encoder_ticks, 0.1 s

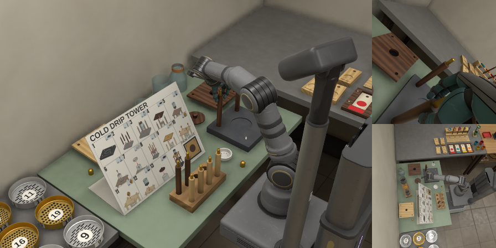R joints -15 20 -37 94 -27 64 89, 457 -210 171, 0 0 -100, -12 -99 0, 25, tips 13 21 104, 20 58 106, 6 59 106. Torso joints 436. Base. Camera -352 1017 1237, 48 -61 -63, -79 -62 -1
1873,2276,1632,3115,1741,2779,3056,25,13,21,104,20,58,106,6,59,106,436,0,0,2048

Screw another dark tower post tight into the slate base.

1908,2131,1659,3272,1706,2528,2745,26,13,20,104,20,58,106,6,60,106,436,0,0,2048
